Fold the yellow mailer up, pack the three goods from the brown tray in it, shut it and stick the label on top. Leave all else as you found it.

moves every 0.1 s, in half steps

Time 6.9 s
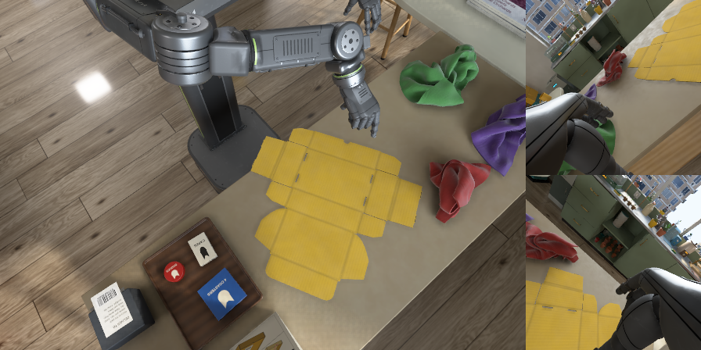C568 R548659349500600500561500421061t513489603i513589604m505537563r492534557l482532553e462596347 L563675445500600500439500579081t513510603i518411604m503410605r489410602l476412586e513656524

Rr500500498
R498506513510502498500l500500498
R500522540528504493500r500500499
R502542583560510487500e495544487
R505552631595518479500l500500499e485564480
R507544673630532475500e478592476
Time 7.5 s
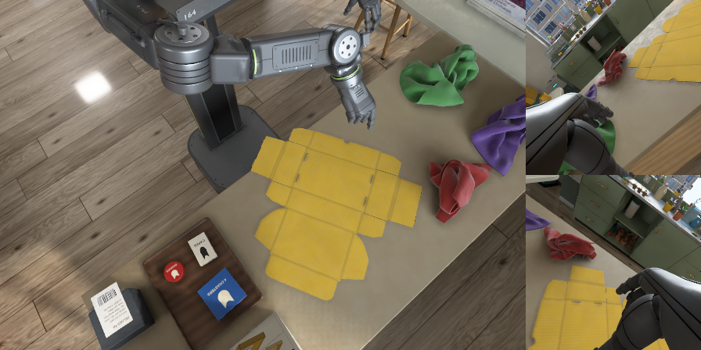C568 R549663357504598518559512420061t513489603i513589604m505537563r492534556l482532551e461602345 L563675445500600500439500579081t513510603i518411604m503410605r489410602l476412586e513656524

R510512698664548473500l500500499e465618472
R513462696696566478500e455636474
R518410655723586486500e438656481
R520368579745602499500e420670490
R517352475768614515500e403680504
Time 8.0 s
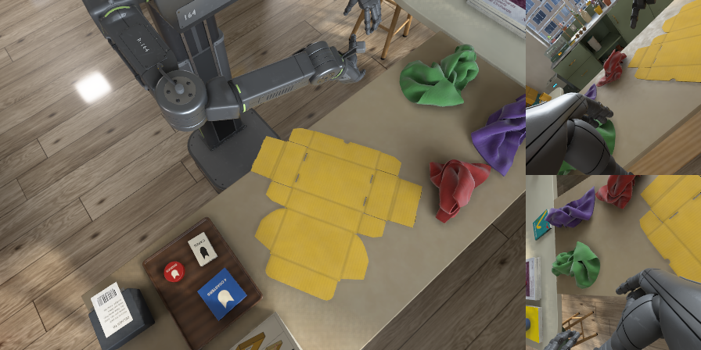C568 R554654398548504588538589476061t513489603i513589604m505537563r492534555l482532550e453627341 L563675445500600500439500579081t513510603i518411604m503410605r489410602l476412586e513656524

R501378365786620530500
R473444273798620541500
R431538222798616545500
R385634221792612545500
R340708262774608540500
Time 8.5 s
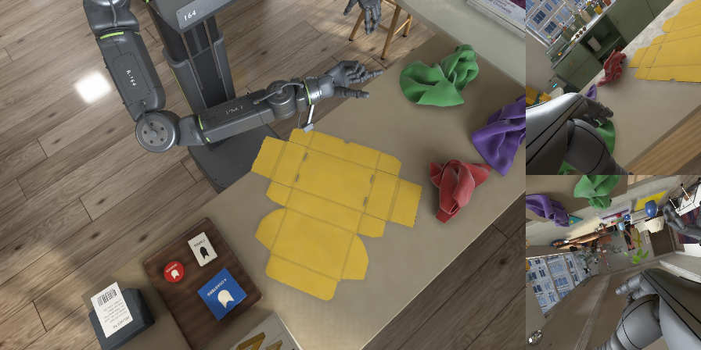C568 R550644354582470451555513583061t513489603i513589604m505537563r492534555l482532550e428658346 L563675445500600500439500579081t513510603i518411604m503410605r489410602l476412586e513656524

R309746326752606536500
R294748397722602533500e364574583
R297724456689594532500
R313686500654582531500
R342642523620566527500
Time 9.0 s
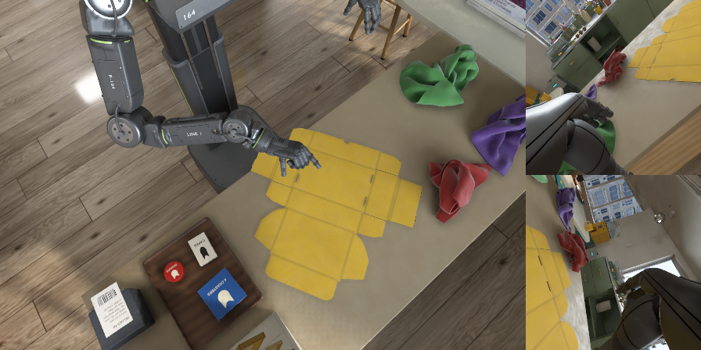C568 R511693331533582453591459492061t513489603i513589604m505537563r492534555l482532550e401673360 L563675445500600500439500579081t513510603i518411604m503410605r489410602l476412586e513656524

R380598531587550522500
R422558524555534516500
R459528516529518510500
R481512506
hold
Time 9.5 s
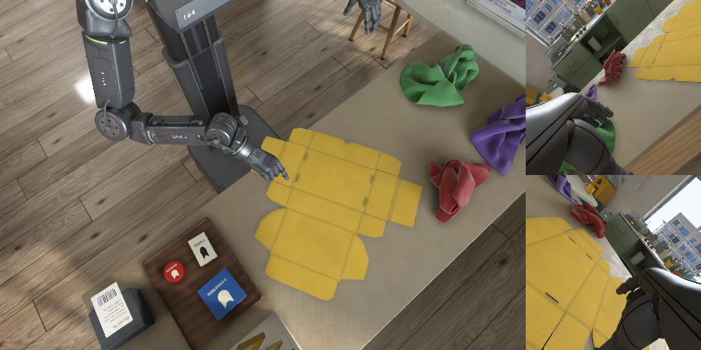C568 R495707337516597484588479458061t513489603i513589604m505537563r492534555l482532550e393675365 L563675445500600500439500579081t513510603i518411604m503410605r489410602l476412586e513656524

hold
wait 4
R497496501
hold
hold
hold
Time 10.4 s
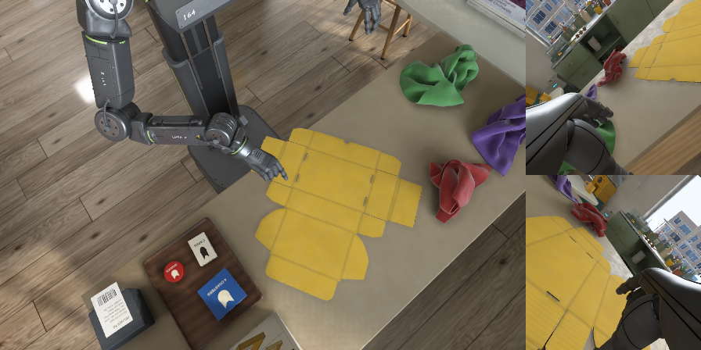C568 R494707337516598485588479458061t513489603i513589604m505537563r492534555l482532550e393674365 L563675445500600500439500579081t513510603i518411604m503410605r489410602l476412586e513656524

hold
Lm500501500
Li498500500m500516499r500509501l500502501
Li497500500m500537488r500536496l502520506
Li496500500m501547468r502554473l505545497
Li497500500m502535463r502543457l506551473
Lm501515474r502519462l503531461
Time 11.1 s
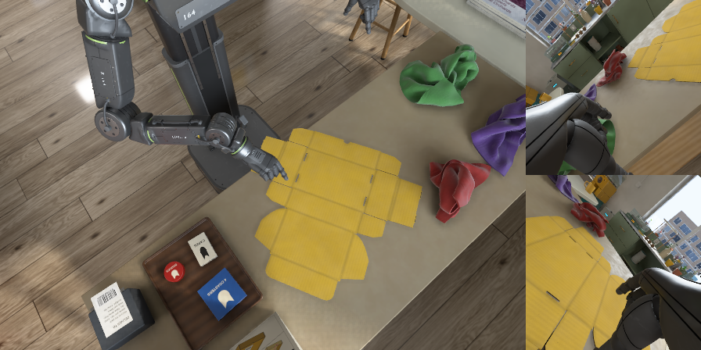C568 R494707337516598485588479458061t513489603i513589604m505537563r492534555l482532550e393674365 L563675445500600500439500579062t513510603i514411604m504460577r491464577l481458582e513656524

Lr501503481l501510471
Lm500501495l501500489
Lm500500496r500500496l501500495
L497500496
L499502488497502501500r500500498l500500498
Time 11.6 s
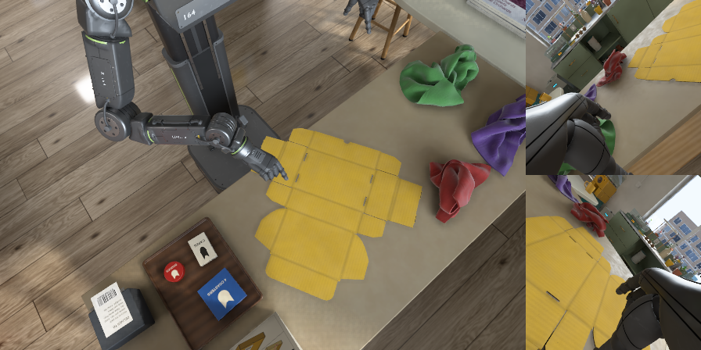C568 R494707337516598485588479458061t513489603i513589604m505537563r492534555l482532550e393674365 L563675445500600500439500579061t513511603i513411604m505463563r492467556l482467551e513656524

L500508469492504503500r500500499l500500499
L501516447487506505500
L501522420481510506500e533530460
L498528394477514506500
R497500501 L494532370474518507500
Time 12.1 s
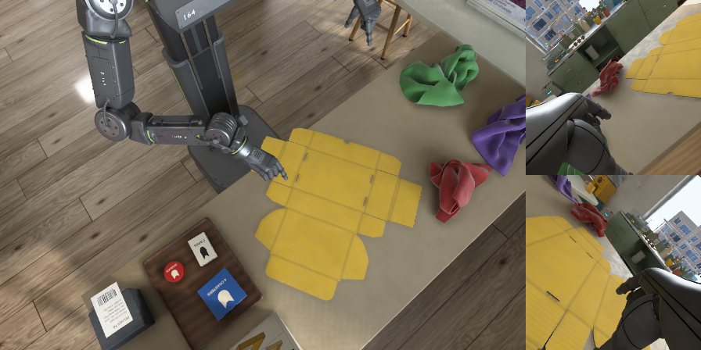C568 R494707337516598485588479458061t513489603i513589604m505537563r492534555l482532550e393674365 L563678434496600492443505582061t513511603i513411604m505463563r492467555l482467550e518660519

L488536352474522507500e564534424
L481536339475524506500e573526415
L472538335477528502500e577518411
L466540337480528499500e581508408
L462542346485530495500e581498408
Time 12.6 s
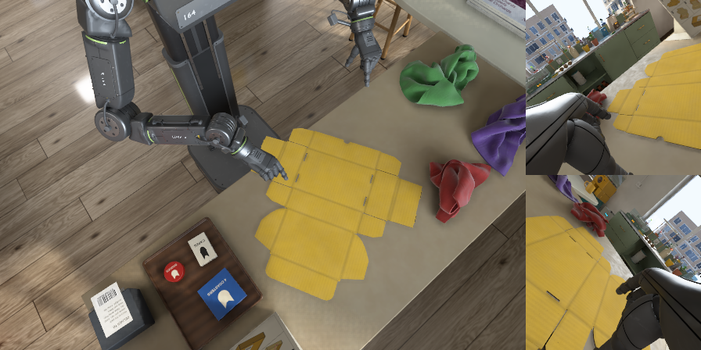C568 R494707337516598485588479458061t513489603i513589604m505537563r492534555l482532550e393674365 L559686402490597478457516589061t513511603i513411604m505463563r492467555l482467550e533665502

L463546357489530490500e581486408
L468548378492530485500e578474413
L478552398495528482500e574464422
L491554422499524479500e567456430
L503552444502522477500e560454440
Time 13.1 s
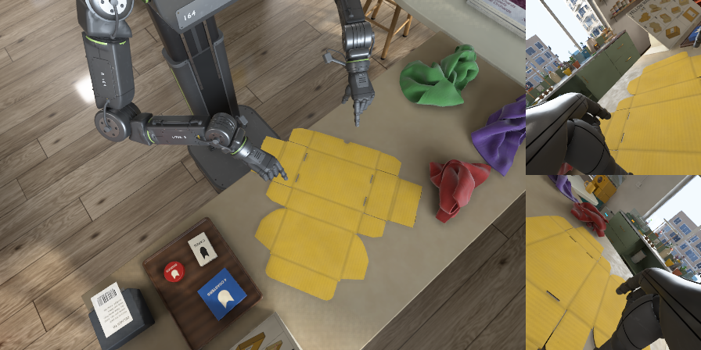C568 R494707337516598485588479458061t513489603i513589604m505537563r492534555l482532550e393675365 L554697377494597476477522595061t513511603i513411604m505463563r492467555l482467550e548661485

L514550462504518478500e551454449
L523544476504516478500e544456459
L527536486503512479500e535460468
L525526494503510484500e527466476
L521518499503506488500e519476485
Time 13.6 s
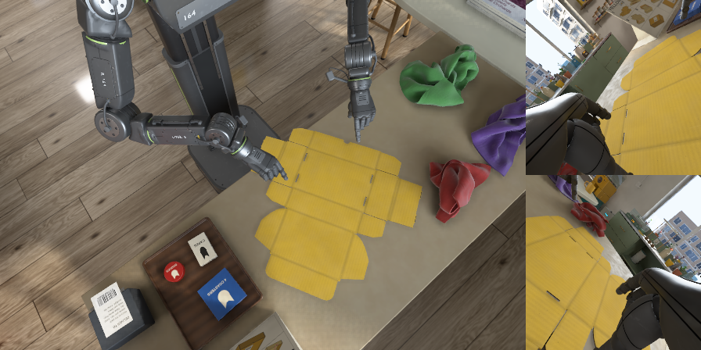C568 R494707337516598485588479458061t513489603i513589604m505537563r492534555l482532550e393674366 L558705372505598479490522597061t513511603i513411604m505463563r492467555l482467550e557652477

hold
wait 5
L497498501
hold
hold
R499514502t500505501i500491499 L496512503t500495501i500505501
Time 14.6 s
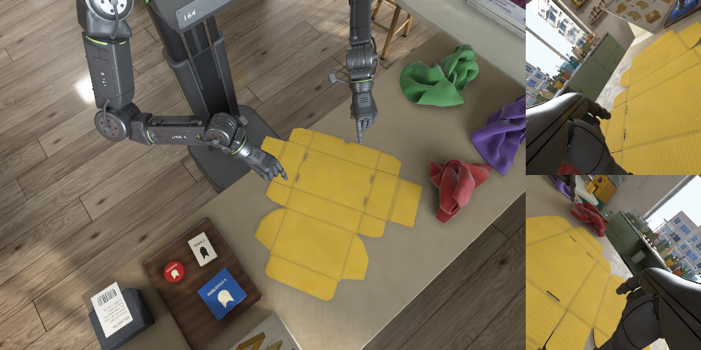C568 R494707337516598485588479458060t513490603i513588604m505537563r492534555l482532550e393674365 L560707372508598480492521598060t513510603i513411604m505463563r492467555l482467550e558651476

R499528502t500509500i500485492 L496526505t500491500i499510499
R500540504t500511495i500484488 L496538505t500489495i500512494
R500544504t500513489i500489489 L496544505t500487488i500513487
R500552504t500511487i501491494 L496552505t500488487i500510488
R501558503t500511491i500497498 L496560505t500489491i500510493
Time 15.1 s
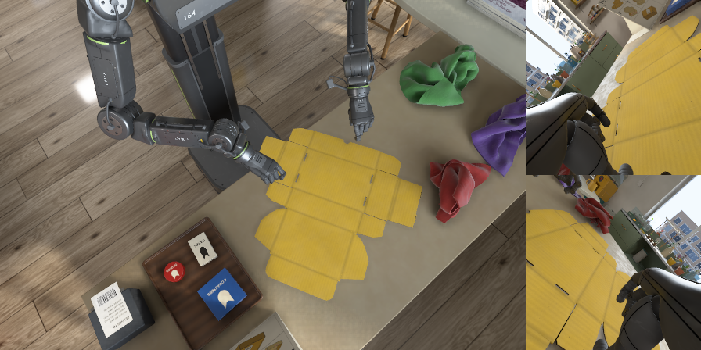C568 R494714337516598485588479458033t513507595i513567592m505537563r492534555l482532550e393676368 L560714372508598480492521598033t513493594i513430593m505463563r492467555l482467550e556654475

R499566502t500505496i501497500 L497566505t500496499i500502500m500500499
R498566504t500503499i500498500 L496566507t501487497i502513496m501500498r500499498l500500498
R500564504t500502500 L496562505t500497499i500503499m501500500r500499500l500500499
R500558504t501507499i501494498m501500498r500500499l501501498 L496558505t501489496i502511496m500500499r500499499l500500499
R501554503t500502500i500498500m501500500r500499500l501500500 L496554500499500497500t500503500i499495501m500500501r500500501l500500501
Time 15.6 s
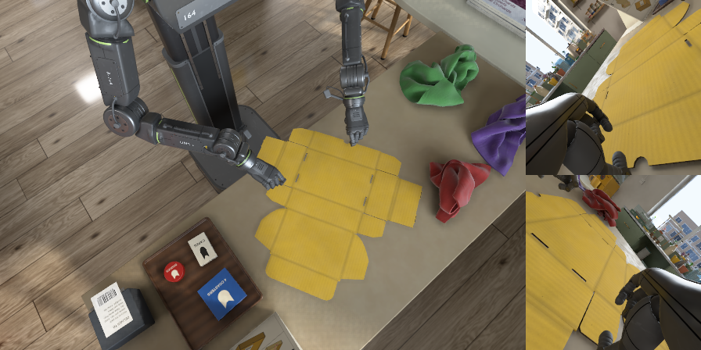C568 R495728337516598485588479458021t513516590i514561591m505537562r492534555l482533549e395678372 L560728373508598480492521598014t514480589i515443589m505463561r492466554l482467549e552659473

R501550503t501505499i501495499m500500499r500500499l500500499 L497550501r500500501
R501542503t500499500i499503501m500500501r500500501l500500501 L497542501
R499532502 L497532501i500498501
R499524502 L497524501
R499518502 L497518501
